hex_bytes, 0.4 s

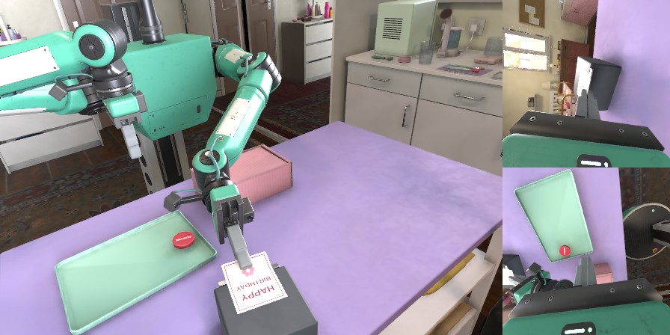R -260 280 592, 1 100 0, -50 1 86, 0. L -45 393 384, 30 32 -90, -10 95 31, 0. Base. Camera 1276, -4 49 87, 100 8 0

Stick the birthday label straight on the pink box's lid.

8017F9805800800800FFA7FC7777BD800800800FF9800800800
